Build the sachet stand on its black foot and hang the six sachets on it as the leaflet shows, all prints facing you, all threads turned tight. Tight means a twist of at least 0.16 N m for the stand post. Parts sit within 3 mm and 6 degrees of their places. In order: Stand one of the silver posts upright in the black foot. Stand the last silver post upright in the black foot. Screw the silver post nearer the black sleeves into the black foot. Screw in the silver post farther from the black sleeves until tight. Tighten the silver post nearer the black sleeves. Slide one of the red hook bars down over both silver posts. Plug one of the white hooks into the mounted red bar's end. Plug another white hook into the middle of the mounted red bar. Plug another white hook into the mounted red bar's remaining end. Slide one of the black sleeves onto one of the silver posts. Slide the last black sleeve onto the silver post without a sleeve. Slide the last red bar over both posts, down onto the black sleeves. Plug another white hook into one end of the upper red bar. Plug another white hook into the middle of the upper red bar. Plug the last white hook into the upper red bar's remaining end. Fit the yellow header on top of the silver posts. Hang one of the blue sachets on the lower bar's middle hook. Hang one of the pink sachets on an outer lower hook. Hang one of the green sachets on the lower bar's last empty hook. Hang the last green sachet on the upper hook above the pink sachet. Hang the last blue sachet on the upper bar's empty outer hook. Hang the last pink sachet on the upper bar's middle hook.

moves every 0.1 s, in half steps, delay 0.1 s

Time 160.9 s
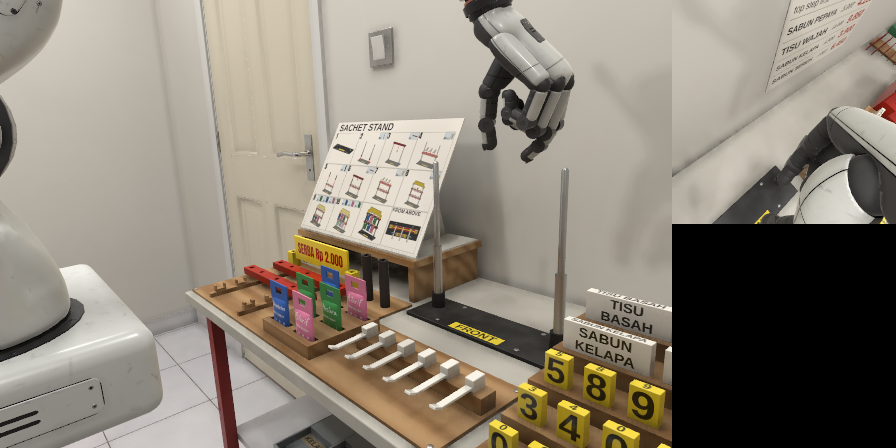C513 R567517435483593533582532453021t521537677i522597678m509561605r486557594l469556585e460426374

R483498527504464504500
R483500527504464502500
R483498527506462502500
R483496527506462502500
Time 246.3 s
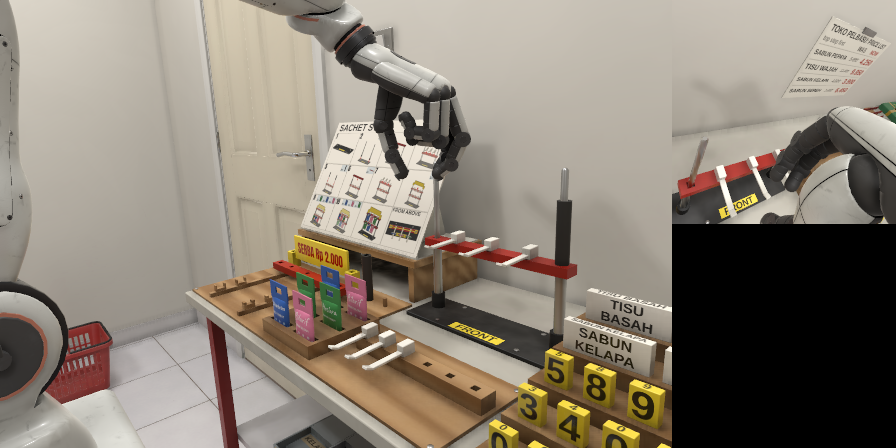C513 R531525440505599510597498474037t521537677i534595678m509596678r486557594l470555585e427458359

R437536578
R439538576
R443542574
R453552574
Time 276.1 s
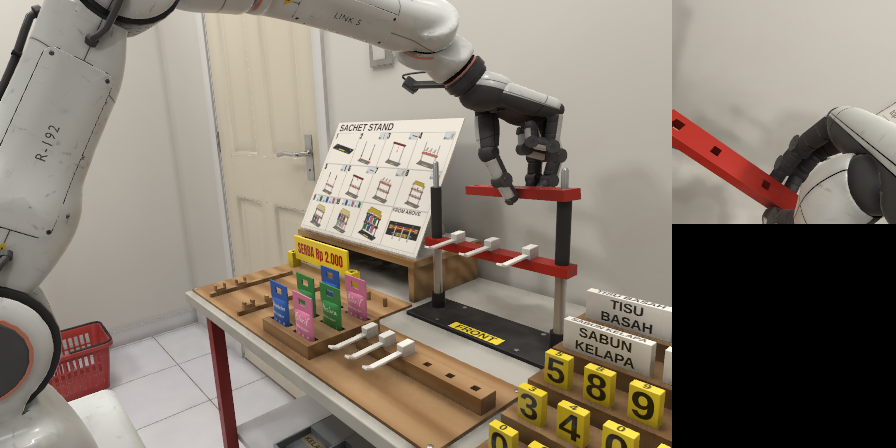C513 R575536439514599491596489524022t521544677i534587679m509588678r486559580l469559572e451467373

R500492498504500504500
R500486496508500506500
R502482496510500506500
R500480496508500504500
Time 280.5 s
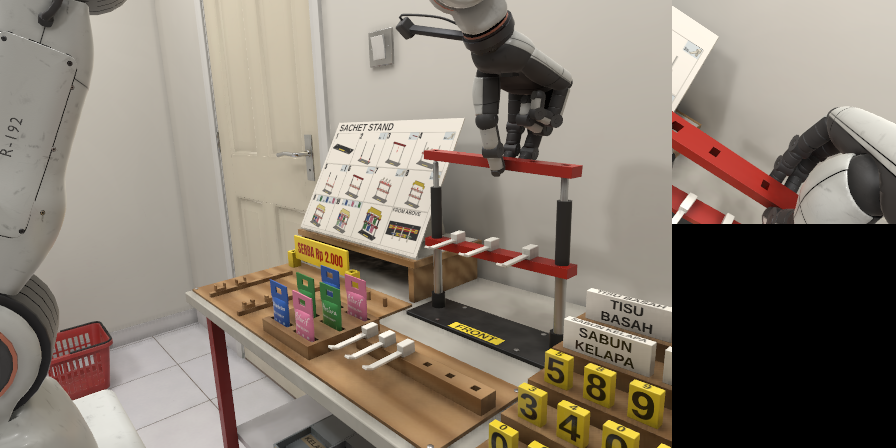C513 R566524435502599510582493557022t522544677i534587679m509588678r486561579l469559572e447463363

R496498500498500496500
R496500500496500496500
R496502500494500496500
R498502500496500496500
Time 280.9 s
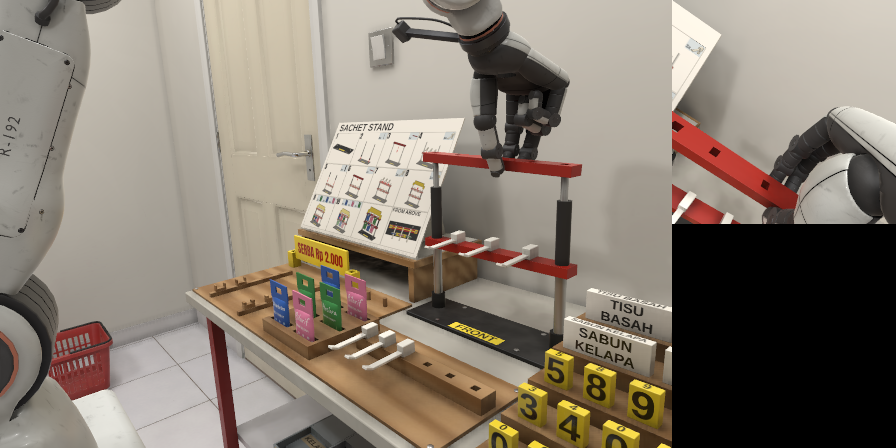C513 R566524435504600508582492557022t522544677i534587679m509588678r486561579l469559572e446463363

R498500500498500496500
R498500498498500498500
hold
hold
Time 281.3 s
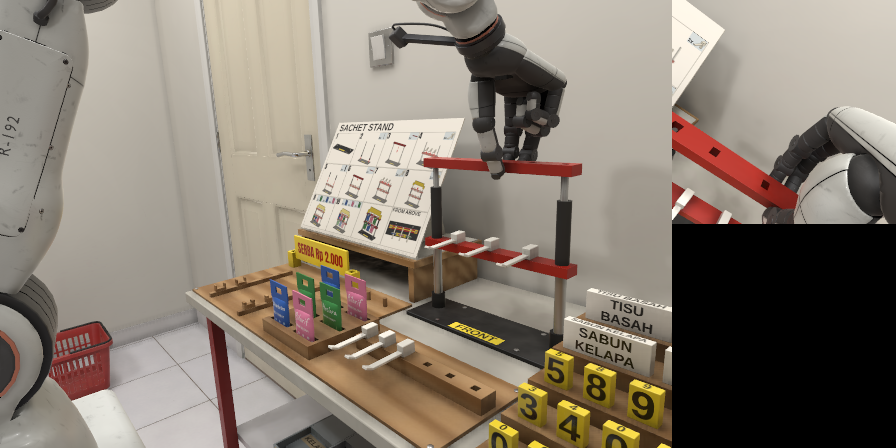C513 R566525435506600505581492558022t522544677i534587679m509588678r486561579l469559572e446463363

hold
R498508498
R498520498
R500532498
R500536498502498500500
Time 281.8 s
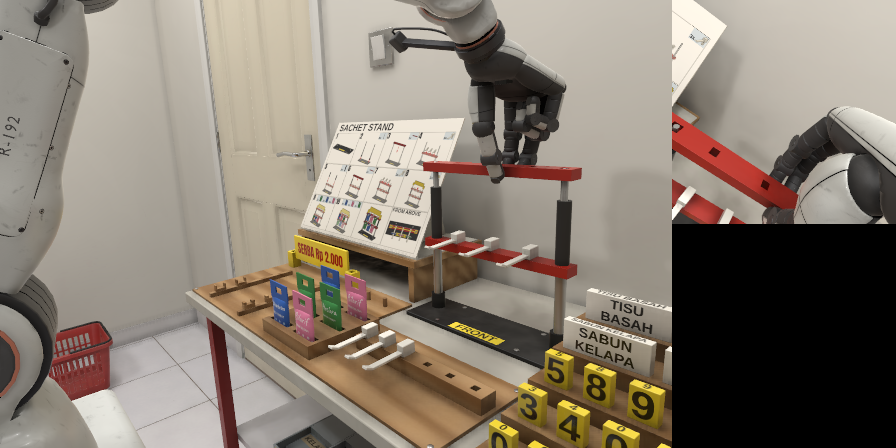C513 R566527435506600505581492558022t522544677i534587679m509588678r486561579l469559572e446463363

R498530498
R498518498500500500500
hold
hold
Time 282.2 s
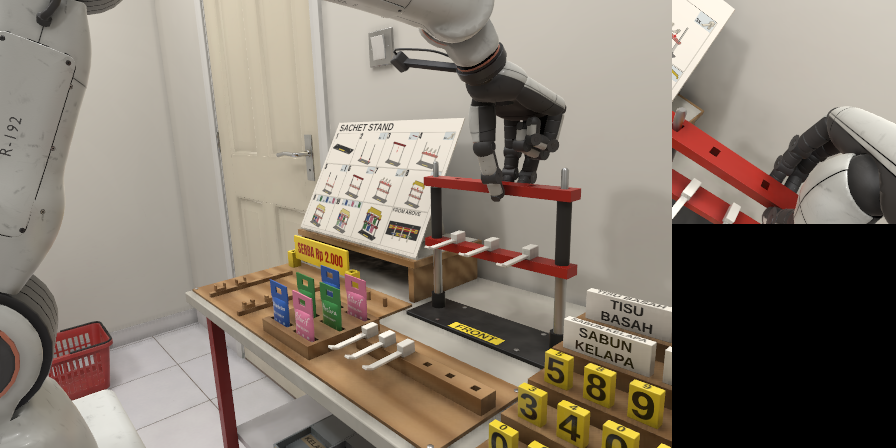C513 R566534435506600506581492558022t522544677i534587679m509588678r486561579l469559572e446463363

hold
Rt502515496i499492497m499494498
Rt501500500i500499500m500499500
Rt500499500i500501500m500501500
R498500498t500499500i500502500m500502500
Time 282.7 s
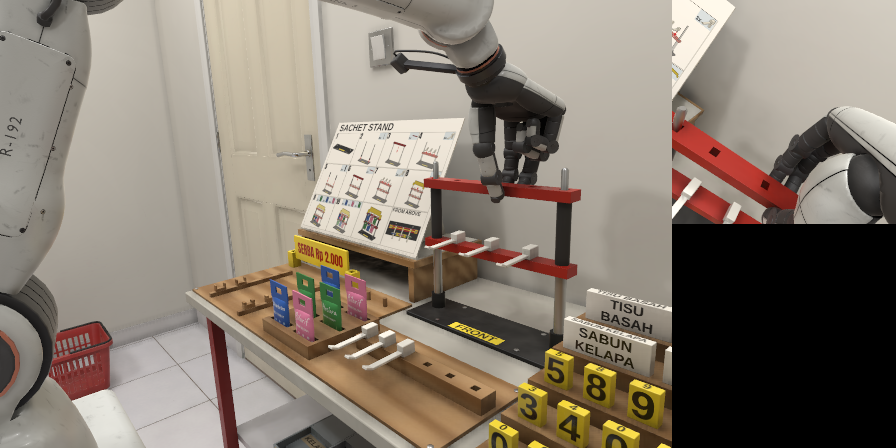C513 R566534435506600506581492558025t522542677i534588679m509588678r486561579l469559572e446463363

Rt500499500i500502500m500502500
Rt500498500i500503500m500503500
Rt500494500i499508500m500506500r500498505l501498505
Rt500496500i499506500m500505500l500498505
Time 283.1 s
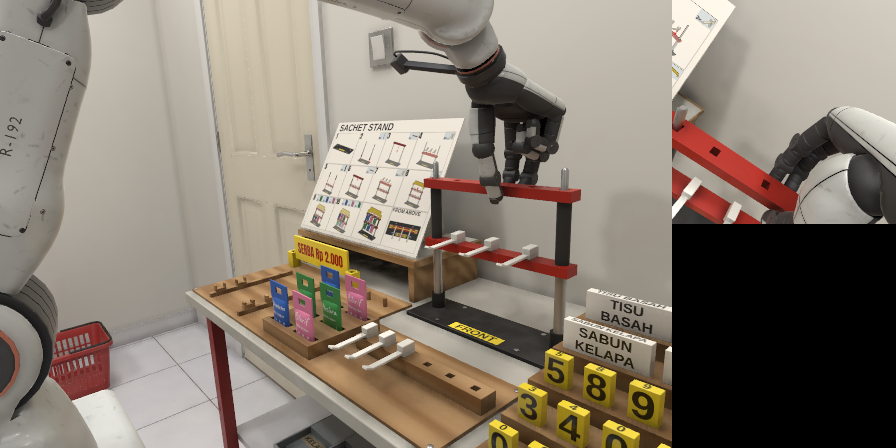C513 R566534435506600506581492558030t521540677i534592679m509592678r486561579l469559572e446463363

Ri500503499r500496506l501497508
Rr500498507l500499505
Rr500499506l500500504
Rr500501505l501500502
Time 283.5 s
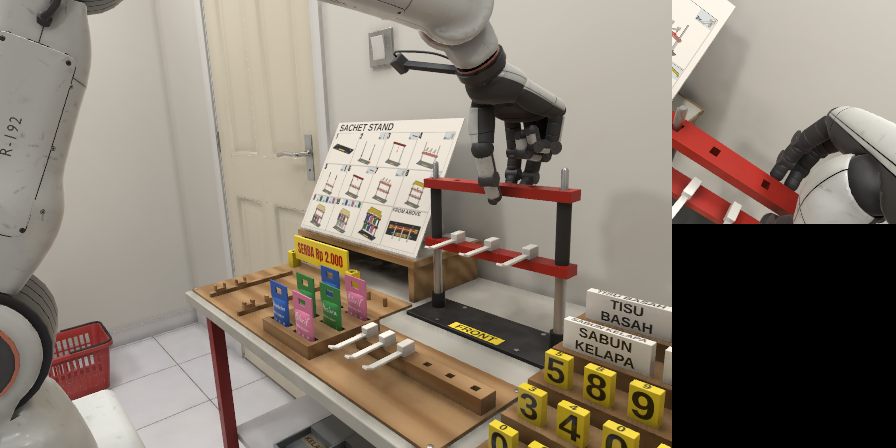C513 R566534435506600506581492558038t521537677i534596678m509596678r486557589l469556581e446463363

R498490498r500500503l501500502
R494480496r500500503l501500502
R486464489l501500502
R475452481l501499501
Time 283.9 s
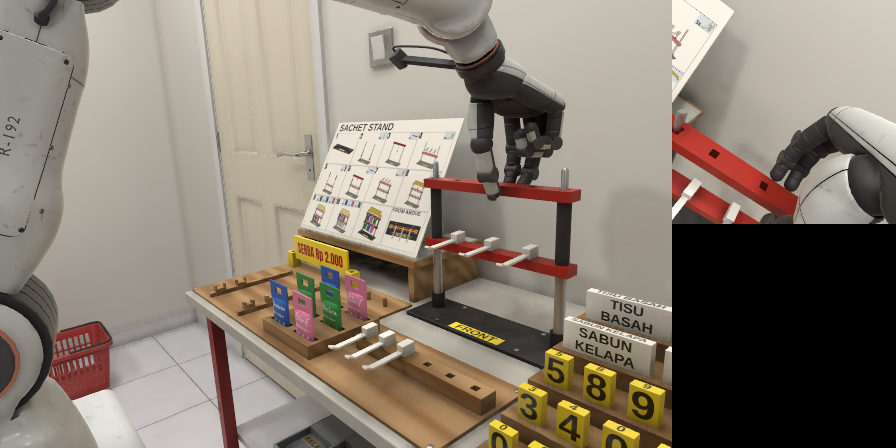C513 R565532435506600506581492558038t521537677i534596678m509596678r486557593l470556583e446463363

R473452479l500499501
R475466481
R481482487
hold
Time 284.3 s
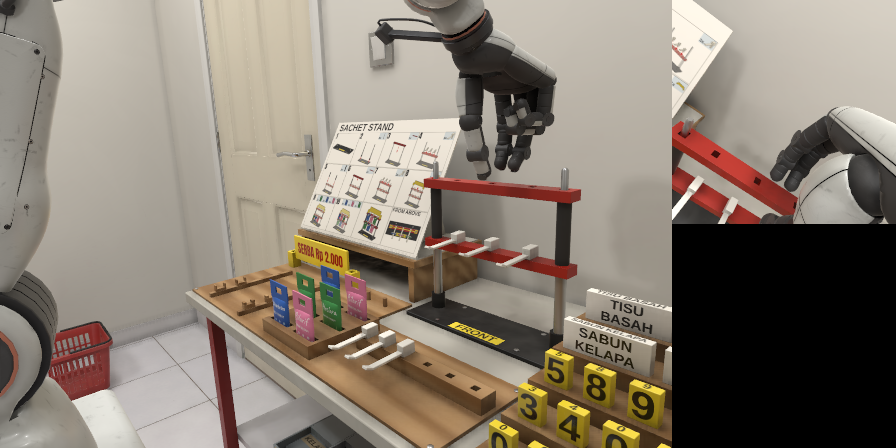C513 R560523431506600506581491558038t521537677i534596678m509596678r486557594l469555585e440460360

hold
R500498498
hold
Rt500499500i500502501m500499499
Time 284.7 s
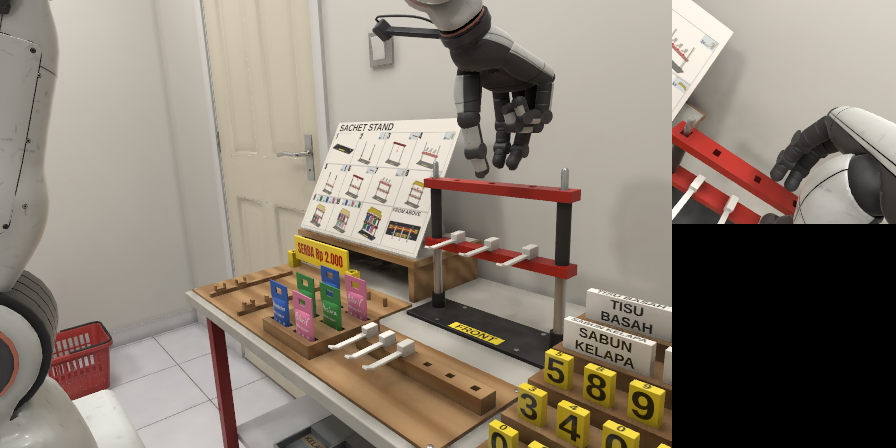C513 R560523431506600506581492558038t521537677i534596678m509596678r486557594l469555585e439460359

Rt499488502i498515503m499488492
Rt499470502i494529503m498473469
Rt500458500i494542499m499472448
Rt502467498i493534496m500485446
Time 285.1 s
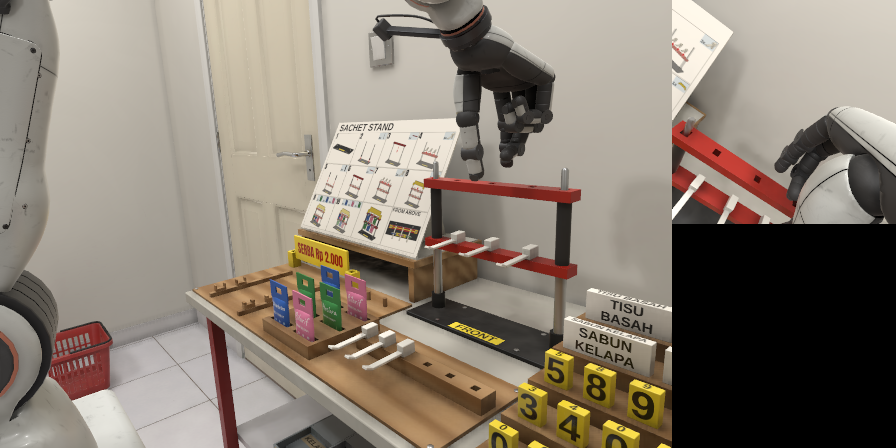C513 R560523431506600506581492558060t520515679i530621682m508572654r486557594l469555585e439460359

Rt501477496i493520495m501494468
Rm501496487
Rm501498493
hold
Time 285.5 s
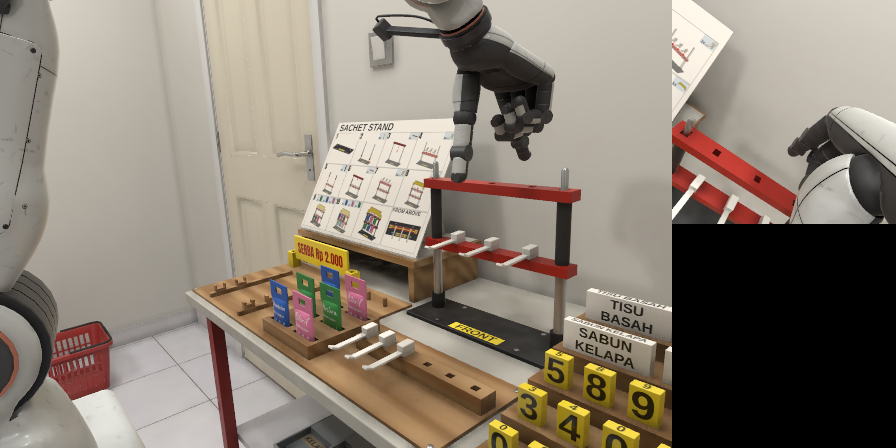C513 R560523431506600506581492558098t522485675i522648676m508561610r486557594l469555585e439460359

R494500498500502500500t500507502i500494502m500501497
R490502494498506500500t500513502i500489502
R480502491498512502500t500515501i500488501
R468504489498518502500t499510500i499489500
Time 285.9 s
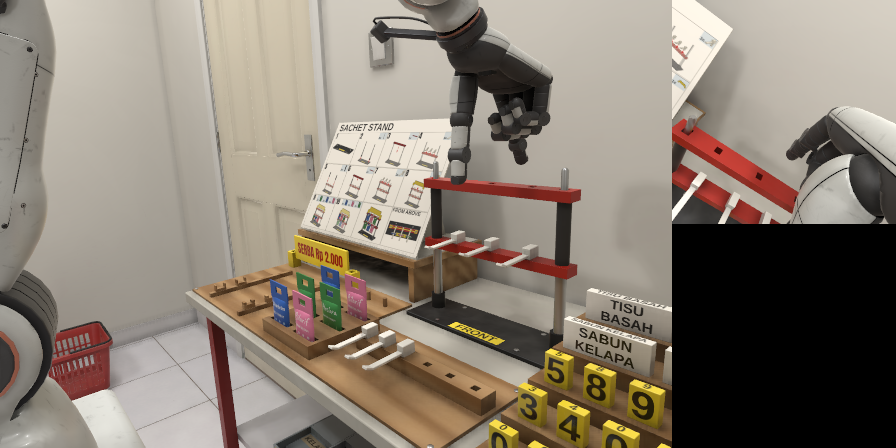C513 R558523430506600505583493556084t522495677i522639679m509562606r486557594l469555585e438460359

R460508488498522502500t499508499i499490499
R457510486496522504500t500510500i500488500
R455510484496524504500t500511500i500488500
R455510484496524504500t500511500i500487500
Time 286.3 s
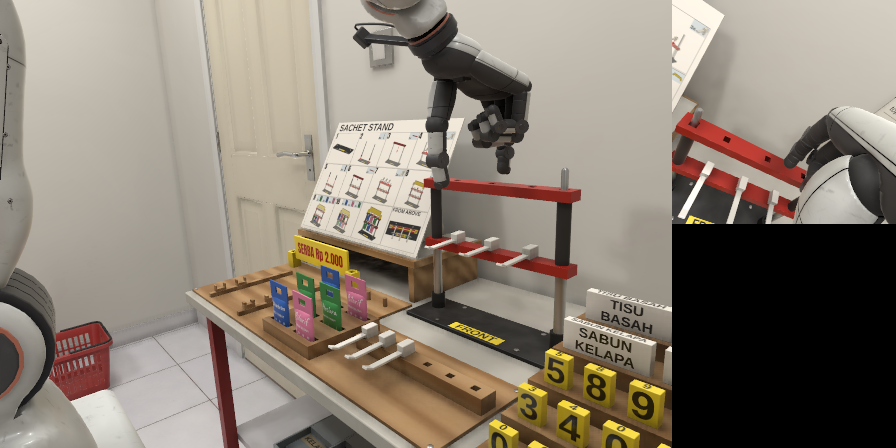C513 R550526427504600503591495541064t521508677i521624678m509562606r486557594l469555585e431458356

R455510486496524504500t500509500i500488500
R455510484496526506500t500509500i500488500
R461512485498524504500t500509500i500488500
R469514485500524502500t500509500i500488500
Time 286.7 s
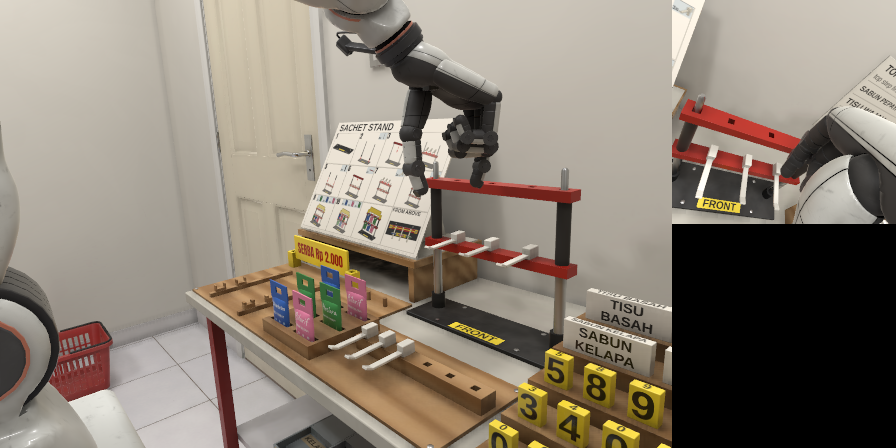C513 R541528424502600501597498523043t521520677i521608678m509562606r486557594l469555585e424457353

R475516487502524502500t500510500i500488500
R479518487504524502500t500511500i500488500
R482520489506524500500t500511500i500489500
R486520489506524498500t500512500i500494500
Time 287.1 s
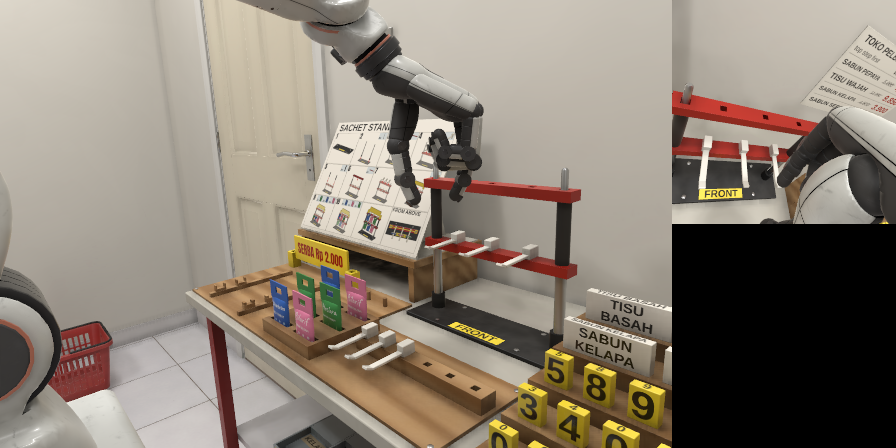C513 R536532421502600504600498505023t521533677i522593678m509562605r486557594l469555585e420457351

R485522487506524498500t500504500
R485522487508522498500t501507498i501491498m500500498r500500498l501500499
R486520489508522498500t500502500i500498500m500501500r500500499l501500500
R484520489508524498500t500503499i500497499
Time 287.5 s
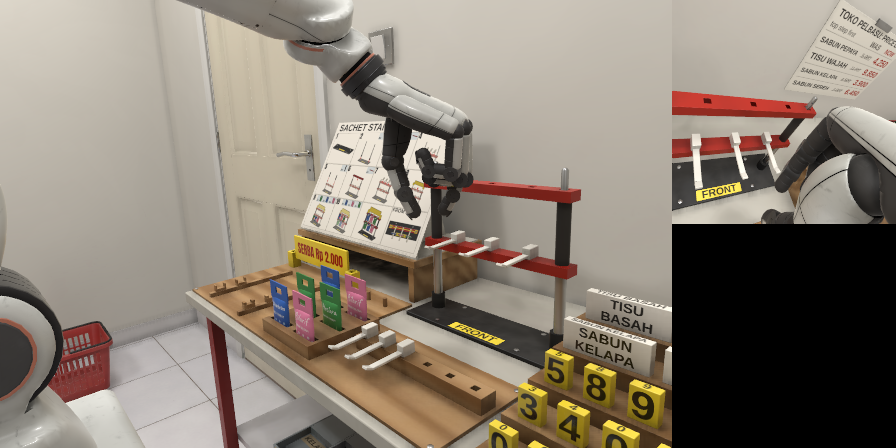C513 R533536419506599510599496487009t522543676i523584677m509562604r486557593l470555584e417457349

R484522489508522498500t500512497i501491497m500500498r500501498l500501498
R485522487510522496500t500502500i500502500m500500501r500500501l500500501
R485520487510524496500t500504499i500498499m500500499r500500499l500500499
R486520489508524496500t500495502i499508502m500500502r500500502l500500501
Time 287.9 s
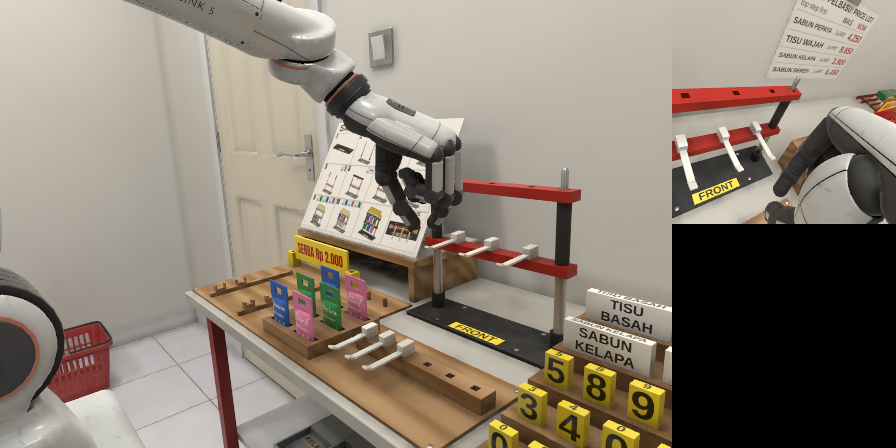C513 R530541417511598516595495470002t522549675i523582677m509562605r486557593l470555584e415457347

R484522489508522496500t500497501r500500501
R484522489510522498500
R484522489510522496500
R486522489510522496500
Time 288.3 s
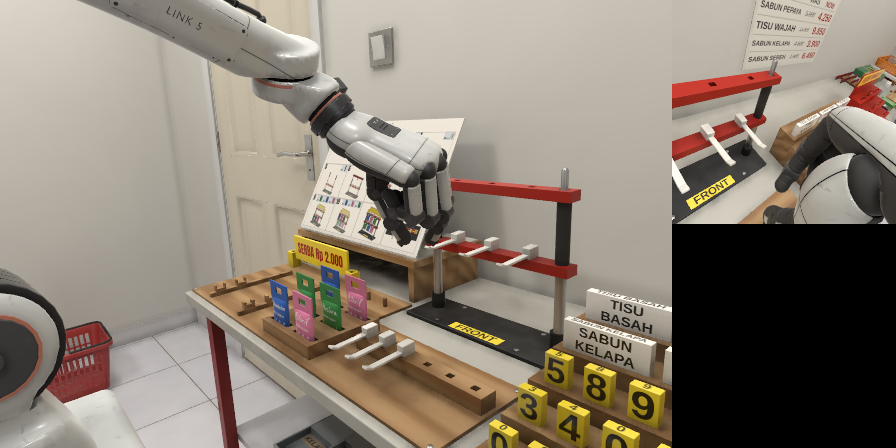C513 R527546415517596521588495453007t521546676i522587678m509562606r486557594l469556584e413457345

R486522489510522496500
R486520489510522496500
R484522489510522496500
R484524489510522494500
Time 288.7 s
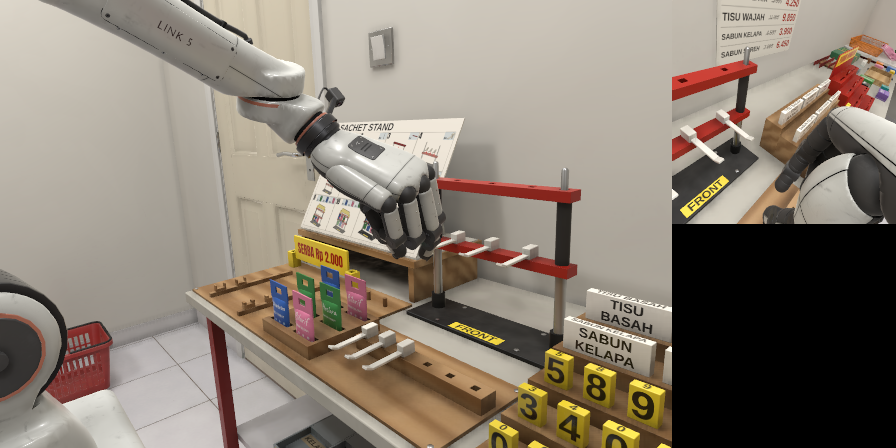C513 R524550413525593525579496439008t521546676i522587678m509562606r486557594l469556584e413457344

R484522491510522494500
R484522489510522494500
R486522489510520494500
R486526489510520494500
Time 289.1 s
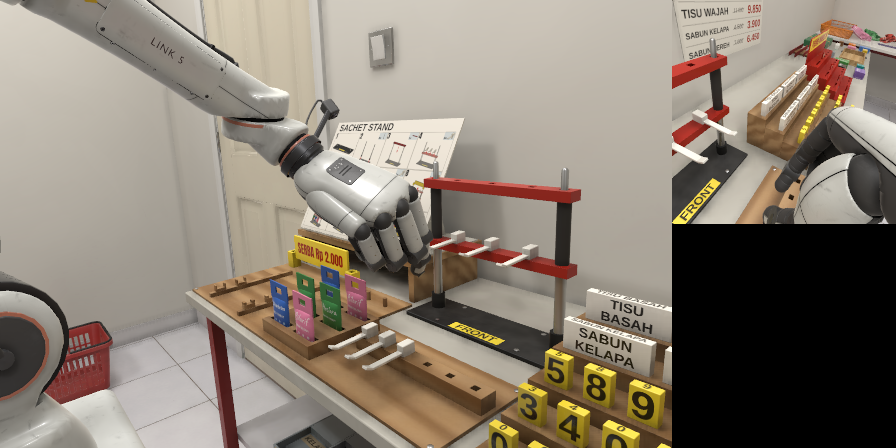C513 R521555411535590528568497426008t521546676i522587678m509562606r486557594l469556584e413457344

R486532493508518496500
R488544496506512496500
R492552498504506498500
R494560498
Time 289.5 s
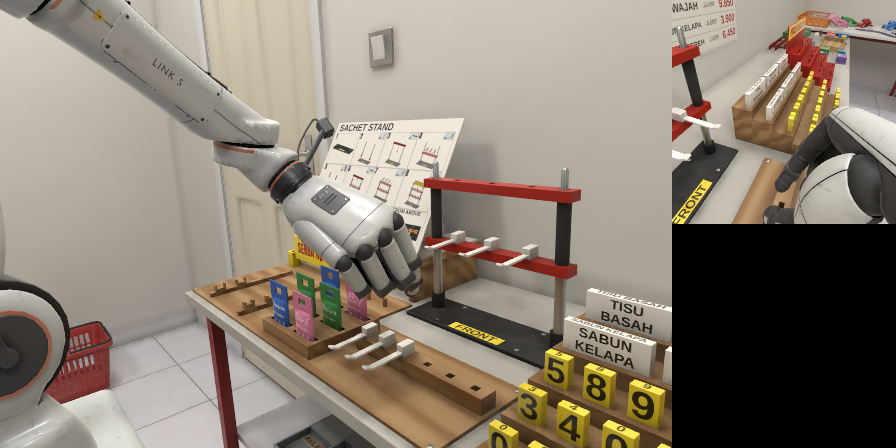C513 R519563410541586529559499419008t521546676i522587678m509562606r486557594l469556584e415457346

R496556494
R496550490
R498536488
R500522490
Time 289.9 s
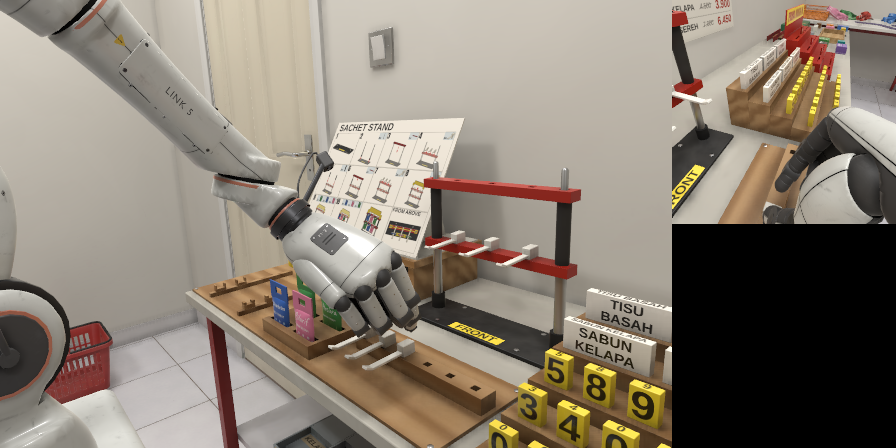C513 R518575409541586529559499419008t521546676i522587678m509562606r486557594l469556584e420457352

R500512494
hold
hold
hold
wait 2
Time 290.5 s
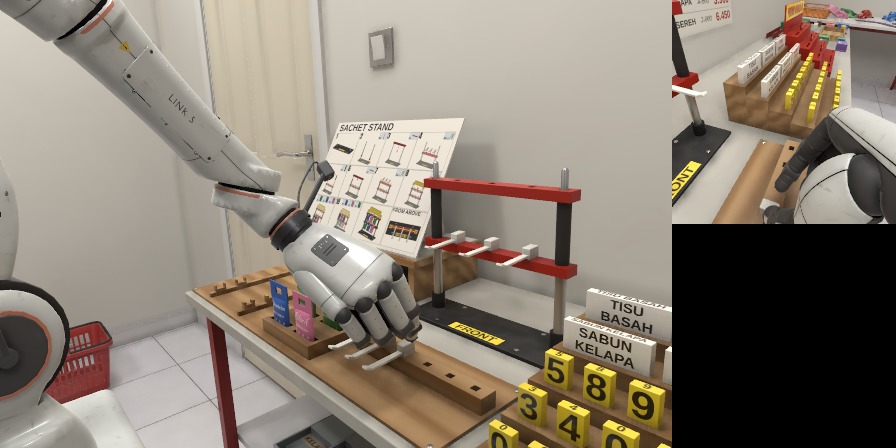C513 R518577409541586529559499419008t521546676i522587678m509562606r486557594l469556584e421457353

R502500498
hold
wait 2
R502506502
R506514502
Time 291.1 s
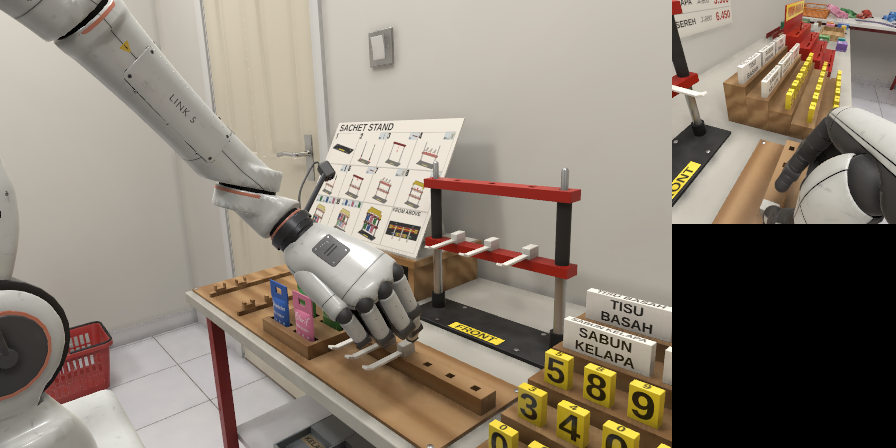C513 R518577408541586529559499419008t521546676i522587678m509562606r486557594l469556584e421457353

R508524504
R506528504
R504524502
R502516498
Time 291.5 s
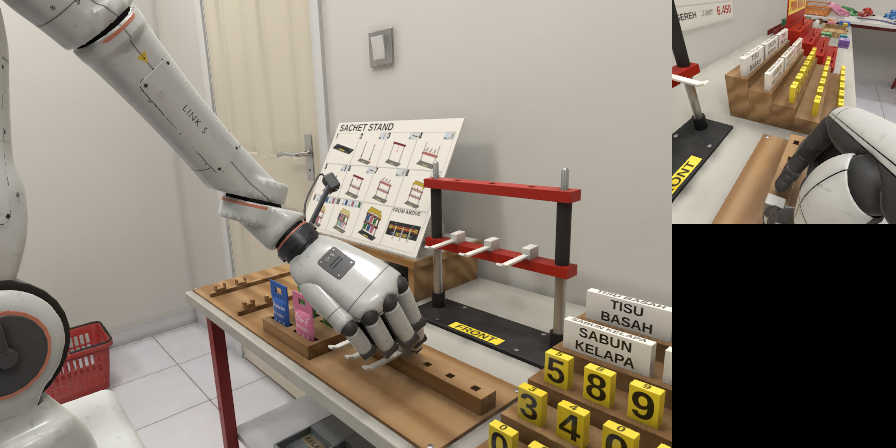C513 R520583410541586529559499419008t521546676i522587678m509562606r486557594l469556584e424457358

R500506498
hold
hold
hold
